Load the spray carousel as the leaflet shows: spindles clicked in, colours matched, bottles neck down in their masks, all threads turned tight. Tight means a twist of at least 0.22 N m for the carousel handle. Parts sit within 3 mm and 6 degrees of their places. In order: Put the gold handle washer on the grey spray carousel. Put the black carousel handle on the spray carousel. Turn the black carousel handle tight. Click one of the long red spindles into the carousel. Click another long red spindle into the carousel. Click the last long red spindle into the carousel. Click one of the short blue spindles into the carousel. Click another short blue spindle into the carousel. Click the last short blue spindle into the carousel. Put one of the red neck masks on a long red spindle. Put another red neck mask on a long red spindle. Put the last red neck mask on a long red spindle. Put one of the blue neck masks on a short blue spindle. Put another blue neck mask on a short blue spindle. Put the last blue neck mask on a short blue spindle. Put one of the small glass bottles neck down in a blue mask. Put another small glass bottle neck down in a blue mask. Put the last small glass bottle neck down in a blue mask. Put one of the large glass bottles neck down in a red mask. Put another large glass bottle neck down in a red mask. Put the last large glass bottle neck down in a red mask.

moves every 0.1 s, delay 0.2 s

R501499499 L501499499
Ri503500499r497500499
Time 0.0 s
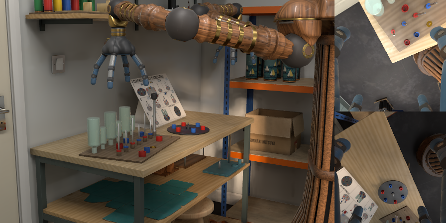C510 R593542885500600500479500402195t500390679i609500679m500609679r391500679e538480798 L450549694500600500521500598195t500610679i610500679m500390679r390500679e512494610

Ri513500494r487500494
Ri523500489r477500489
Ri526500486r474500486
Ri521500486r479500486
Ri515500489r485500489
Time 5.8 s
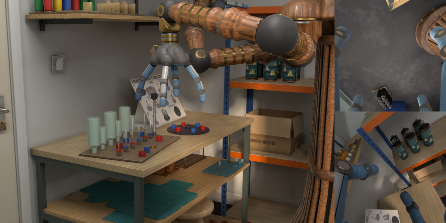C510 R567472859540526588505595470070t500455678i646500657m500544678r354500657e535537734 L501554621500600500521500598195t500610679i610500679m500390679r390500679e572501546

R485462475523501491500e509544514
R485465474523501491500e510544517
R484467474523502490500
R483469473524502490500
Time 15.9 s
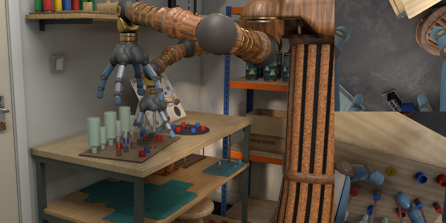C510 R483616739501600500421501439039t500470663i644500659m500529663r354500658e525522831 L467554627500600500527500596195t500610679i610500679m500390679r390500679e533502548

hold
hold
hold
hold
R501502501
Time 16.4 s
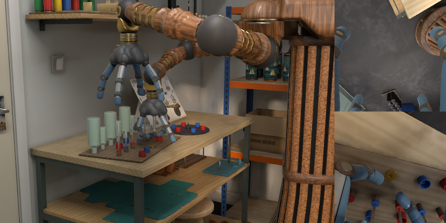C510 R483618739500600500421500439040t500470663i646500657m500530663r354500658e525524831 L467554627500600500527500596195t500610679i610500679m500390679r390500679e533502548

R501505500
R500509500
R500512500499500501500
R501515500
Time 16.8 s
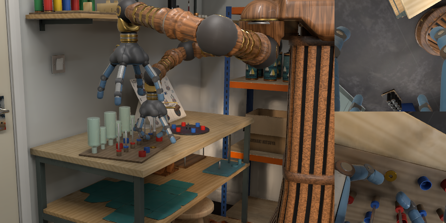C510 R482621739500600500421500439040t500470663i646500657m500530663r354500658e525525831 L467554627500600500527500596195t500610679i610500679m500390679r390500679e533502548

R501516501
R501513501
R501510501
R501507500e498503496
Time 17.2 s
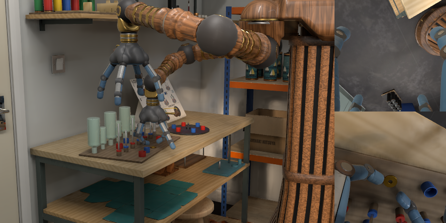C510 R482627739500600499421500439040t500470663i646500657m500530663r354500658e526530831 L467554627500600500527500596195t500610679i610500679m500390679r390500679e533502548

R501504500
hold
hold
hold
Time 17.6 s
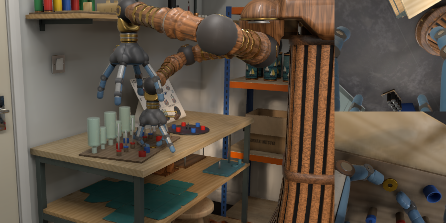C510 R482630739500600499421499439040t500470663i646500657m500530663r354500658e525531830 L467554627500600500527500596195t500610679i610500679m500390679r390500679e533501548

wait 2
R501500501
R501501501
hold
R502501500
hold
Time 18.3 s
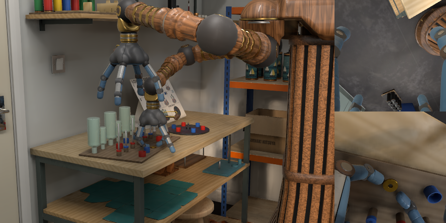C510 R482630739500600499421499439040t500470663i646500657m500530663r354500658e526531830 L467554627500600500527500596195t500610679i610500679m500390679r390500679e533501548

R501501500
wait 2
Rt500505500m500495500
hold
Rm500495500
Rt500504500m500495500
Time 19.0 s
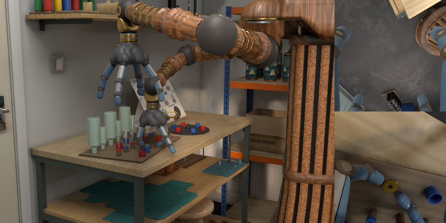C510 R482630739500600500421500439035t500473663i646500657m500528663r354500658e525531830 L467554627500600500527500596195t500610679i610500679m500390679r390500679e533501548

Rt500504500m500495500
Rt500504500m500495500
R502500501t500499500m500495500
Rt500500499i499500501m500498499
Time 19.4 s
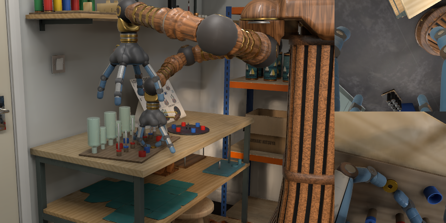C510 R482630739500600499421499439025t500478662i646500657m500522663r354500658e525531830 L467554627500600500527500596195t500610679i610500679m500390679r390500679e533501548

Rt500503498i495500505m500496497r505500504
Ri493500506r508500506
R501500501i492500506r508500506
Ri492500506m500496498r508500506
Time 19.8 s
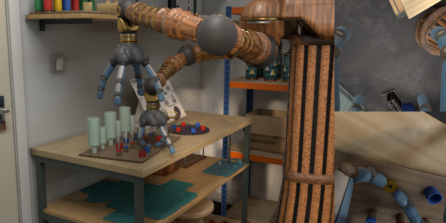C510 R482630739500600499421499439024t500478662i642500661m500521662r358500661e526531830 L467554627500600500527500596195t500610679i610500679m500390679r390500679e533501548

Ri492500506r508500506
Ri492500505r508500505
Ri492500505r508500505
Ri492500505r508500505
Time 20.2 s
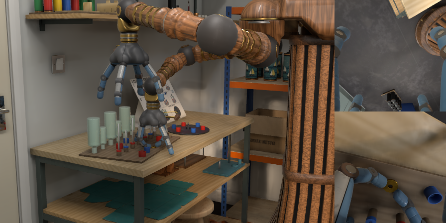C510 R482630739499600500421499439023t500478662i632500668m500521662r364500665e525531830 L467554627500600500527500596195t500610679i610500679m500390679r390500679e533501548

Ri492500505
R501498501500500500500
R501495500
R504491499499499499500r506500504
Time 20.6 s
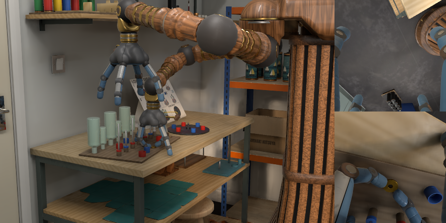C510 R482630739499600501421499439023t500478662i625500673m500521663r368500667e525530830 L467554627500600500527500596195t500610679i610500679m500390679r390500679e533501548

R509485497499497500500r506500504
R517482493500495501500i499500500r506500504
R526481489500493502500r506500503e498487499
R533483489500492502500
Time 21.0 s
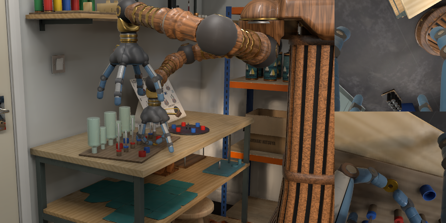C510 R486624737499600500424499435023t500478662i622500675m500521663r375500672e526528831 L467554627500600500527500596195t500610679i610500679m500390679r390500679e533501548

R537487494500492501500
R535491505501494501500
R529493519501498500500
R524494532500503499500e524493528
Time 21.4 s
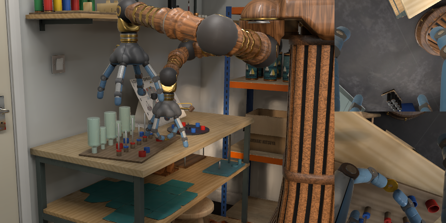C510 R500618735495600501431497427023t500478662i621500674m500521663r379500674e527524834 L467554626500600500527500596195t500610679i610500679m500390679r390500679e533501548

R519494542499506498500e533489536
R517495548499508498500e538489536
R516495550500508497500
R516495550500508497500
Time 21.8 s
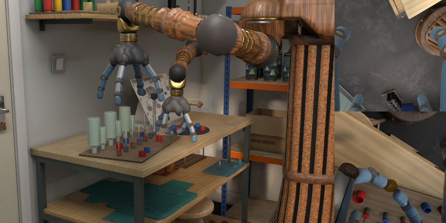C510 R509616752497600500426498433023t500478662i621500674m500521663r379500674e541519849 L467554627500600500527500596195t500610679i610500679m500390679r390500679e533502548

R515495550500508498500
R515495550500508498500e546489526
R514495550500507498500e546487523
R512496550501505499500e546486521
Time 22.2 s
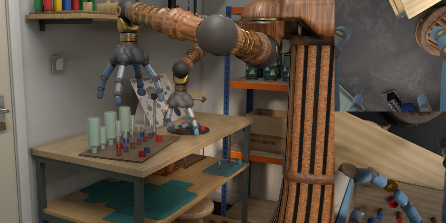C510 R515614774500600500418500442023t500478662i621500674m500521663r379500674e562515863 L467554627500600500527500596195t500610679i610500679m500390679r390500679e533502548

R511496551501504500500e547487518
R510496551500504500500e546488514
R509495551500503500500
R509496552501503500500
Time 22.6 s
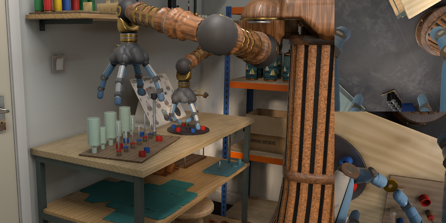C510 R520612796500600499415500448023t500478662i621500674m500521663r379500674e584510872 L467554627500600500527500596195t500610679i610500679m500390679r390500679e533501548

R510498551501503500500
R509501549500503500500e536492504
R509505547
R508510543501501500500
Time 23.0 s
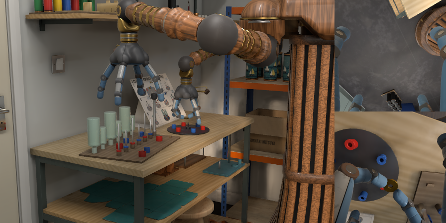C510 R523612818500600499412500452023t500478662i621500674m500521663r379500674e604506875 L467554627500600500527500596195t500610679i610500679m500390679r390500679e533502548

R507514534501501500500
R506513524
R504510514
R503506506
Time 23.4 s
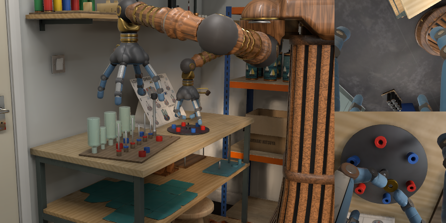C510 R526617834501600499412500453023t500478662i621500674m500521663r379500674e613508876 L467554627500600500527500596195t500610679i610500679m500390679r390500679e533502548

hold
hold
hold
hold
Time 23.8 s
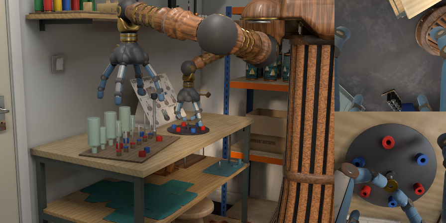C510 R526619835501600500412500453023t500478662i621500674m500521663r379500674e614509876 L467554627500600500527500596195t500610679i610500679m500390679r390500679e533501548

hold
R500501500
R500502500
R501503499
R501503499
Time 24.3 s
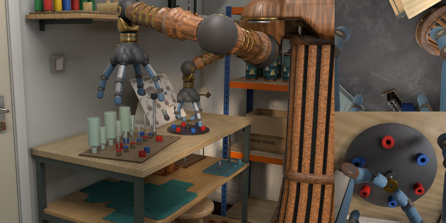C510 R526619836501600500412501453023t500478662i621500674m500521663r379500674e614510876 L467554627500600500527500596195t500610679i610500679m500390679r390500679e533501548

R501504500
R501503500
R501503500
R500504500e496502500
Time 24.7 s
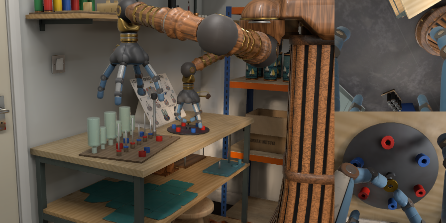C510 R526621835501600500412501453023t500478662i621500674m500521663r379500674e614511876 L467554627500600500527500596195t500610679i610500679m500390679r390500679e533501548

R500504500e496502500
R501504500e497503500
R502504500e497502500
R501505499
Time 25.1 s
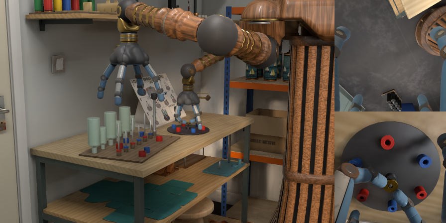C510 R526623835501600500412501453023t500478662i621500674m500521663r379500674e613512876 L467554627500600500527500596195t500610679i610500679m500390679r390500679e533502548

R501505500
R501505500
R501504500
R501504499
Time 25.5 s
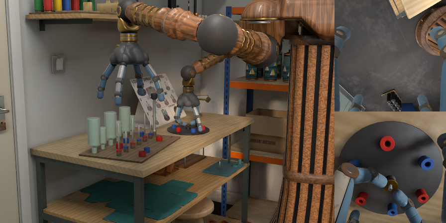C510 R526626835501600500412501453023t500478662i621500674m500521663r379500674e613513876 L467554627500600500527500596195t500610679i610500679m500390679r390500679e533502548

R501503499
hold
hold
hold
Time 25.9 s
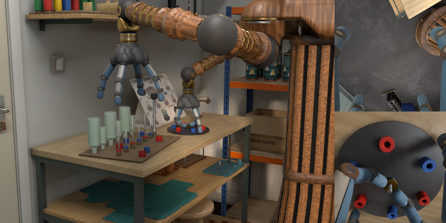C510 R526627835501600500412501453023t500478662i621500674m500521663r379500674e612514876 L467554627500600500527500596195t500610679i610500679m500390679r390500679e533502548

R501499500t500501499m500498498
R501497500t500500499m500499500
R501492500t500499500m500501500
R501486500t500498500m500502500
R500479500t500497500i502500499m500504500r498500499
R501473500t500492500i513500493m500509500r488500493
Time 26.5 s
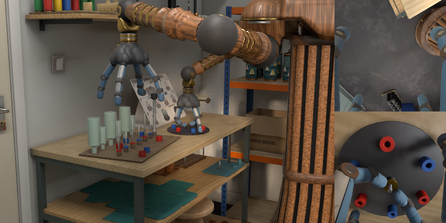C510 R526625835501600500412501453024t500478662i621500674m500521663r379500674e613512876 L467554627500600500527500596195t500610679i610500679m500390679r390500679e533502548

R501472500t500489502i516500490m500512502r485500491e503481499
R501475499i516500489r485500491e502482499
R500482500i512500490r489500492e500488499
R501489500i509500493r490500493e501494500
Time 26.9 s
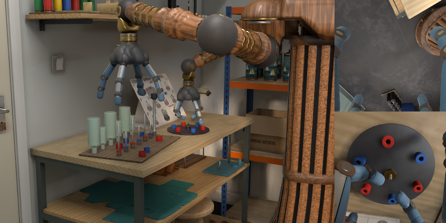C510 R526614835500600500412500453043t500468663i634500667m500531663r368500667e615505875 L467554627500600500527500596195t500610679i610500679m500390679r390500679e533502548

R501494500i506500495r492500494e499498500
Re498499500
hold
hold
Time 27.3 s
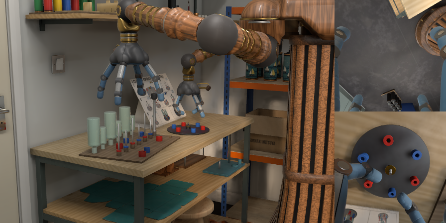C510 R526609835501600500412500453049t500465664i645500658m500534664r355500659e615503875 L467554627500600500527500596195t500610679i610500679m500390679r390500679e533502548

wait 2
Rt500497503i499500501m500503503r501500501
Rt500481512i491500508m500519512r509500507
Rt500460517i478500515m500546517r522500515
Rt500443513i469500519m500564512r531500518
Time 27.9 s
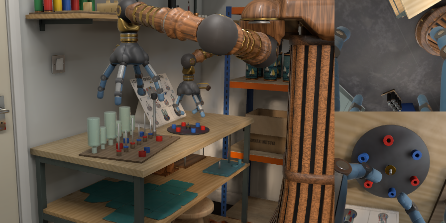C510 R526610835501600500412501453053t500463666i645500658m500536666r355500659e615503875 L467554627500600500527500596195t500610679i610500679m500390679r390500679e533502548

Rt500449503i473500513m500550503r526500513
Rt500468498i484500507m500533497r516500507
Rt500484497m500514497
Rt500493498m500507498
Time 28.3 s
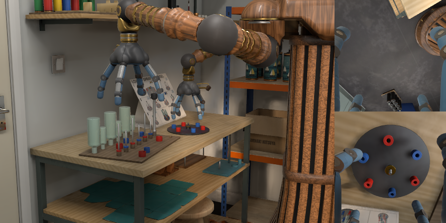C510 R526610835501600500412501453179t500401681i614500677m500600681r386500677e615503875 L467554627500600500527500596195t500610679i610500679m500390679r390500679e533502548

hold
hold
R498498495500499500500t500511500i494500500m500495500r506500500
R496496488499498500500t500513500i489500500m500489500r512500500
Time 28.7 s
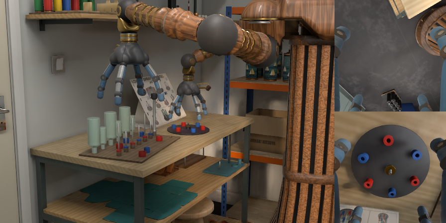C510 R526610835501600500412501453195t500390679i610500679m500610679r390500679e615503875 L467554627500600500527500596195t500610679i610500679m500390679r390500679e533502548

R492492479499496500500t500511500i489500500m500488500r512500500
R488489471499493500500t500506500i489500500m500489500r511500500e475496499
R484487464499491500500t500505500i489500500m500489500r512500500e463495496
R481486459499490499500t500504500i489500500m500489500r512500500e459496496
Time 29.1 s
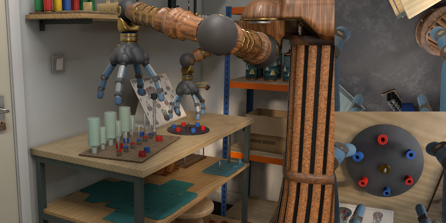C510 R523607829501600499414500449174t500404679i598500679m500598679r402500679e609502875 L467554627500600500527500596195t500610679i610500679m500390679r390500679e533502548

R481486461499489500500t500505500i490500500m500489500r511500500e460498494
R481487467499488501500t500507500i489500500m500489500r512500500e464499493
R482488474500486501500t500508500i489500500m500489500r512500500e468498493
R481488480500484502500t500508500i489500500m500489500r512500500e474498494
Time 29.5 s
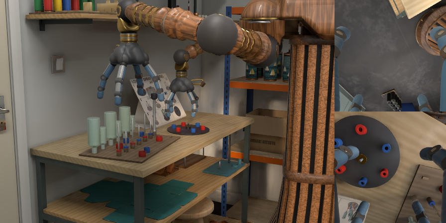C510 R515602812501600498424500435155t500410679i585500679m500584679r416500679e592500873 L467554627500600500527500596195t500610679i610500679m500390679r390500679e533501548

R478488485500483503500t500508500i489500500m500489500r512500500e476498493
R474488489501483503500t500509500i489500500m500488500r512500500
R469487491501483504500t500509500i488500500m500488500r512500500
R465486492501483505500t500509500i488500500m500488500r512500500
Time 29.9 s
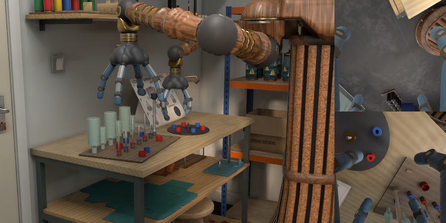C510 R505597804499600499442499419131t500420679i572500679m500571679r431500679e581498869 L467554627500600500527500596195t500610679i610500679m500390679r390500679e533502548

R464486491501483505500t500510500i488500500m500488500r512500500e474499490
R463487489501484504500t500512500i487500500m500487500r512500500e471498488
R463488485500485502500t500512500i487500500m500487500r512500500e467499485
R464490480500487499500t500512500i493500500m500494500r505500500
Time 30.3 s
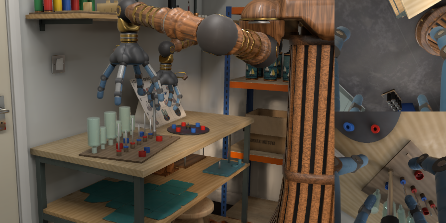C510 R489591799494600500465497406104t500433679i558500679m500557679r445500679e570498865 L467554627500600500527500596195t500610679i610500679m500390679r390500679e533501548

R467492478501489497500t500513500i494500500m500494500r505500500
R473495479501492496500t500513500i496500500
R482497484501495497500t500503499i491500498m500491498r508500498
R489498490500497498500t500502500i498500500m500499500r501500500
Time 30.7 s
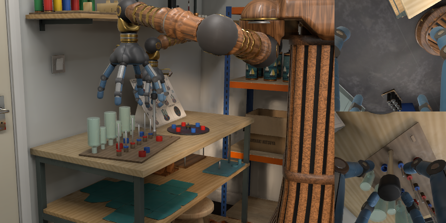C510 R474587791497600499483499401078t500449679i547500679m500547679r454500679e553498856 L467554627500600500527500596195t500610679i610500679m500390679r390500679e533501548

R496498496500498499500t500502500
hold
Rm500501500
Ri501500500
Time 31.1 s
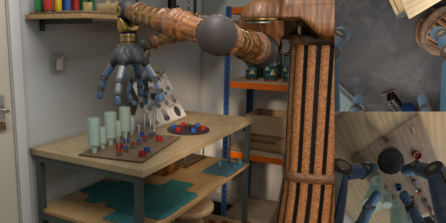C510 R469586787501600500488500401070t500454679i544500679m500544679r456500679e549499853 L467554627500600500527500596195t500610679i610500679m500390679r390500679e533501548

Rt500503500i496500500m500497500r503500500
R503500502t500506500i494500500m500495500r505500500e500499500
R506500504m500495500r505500500e502498501
R510499507t500506500i494500500m500495500r505500500e506499504
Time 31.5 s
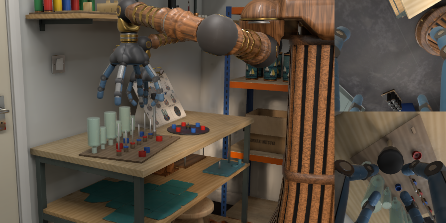C510 R470587787500600500488500401065t500458679i541500679m500542679r458500679e549499853 L467554627500600500527500596195t500610679i610500679m500390679r390500679e533501548

R513499509t500505500i494500500m500495500r505500500e510500507
R517499513t500505500i494500500m500495500r505500500e515499510
R520499515t500505500i494500500m500494500r505500500e517500511
R519499514t500505500i494500500m500494500r506500500e517498510
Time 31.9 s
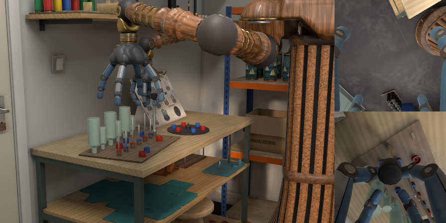C510 R475587790500600500488500401052t500465679i534500679m500536679r464500679e554497856 L467554627500600500527500596195t500610679i610500679m500390679r390500679e533501548

R516500511t500505500i494500500m500494500r506500500e512501507
R511500508t500505500i494500500m500494500r506500500e508502505
R507500506t500505500i493500500m500494500r506500500e505501503
R504500503t500505500i493500500m500494500r506500500
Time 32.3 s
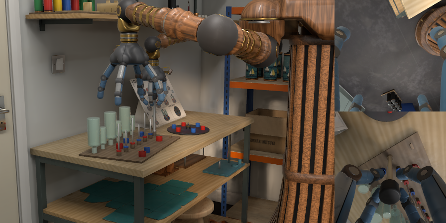C510 R481586795500600499488499401039t500471679i528500680m500530679r471500679e561497861 L467554627500600500527500596195t500610679i610500679m500390679r390500679e533501548

Rt500505500i493500499m500494500r506500500
Rt500505500i493500499m500494500r506500500
Rt500506499i493500499m500494499r506500499
Rt500506500m500494500r506500500
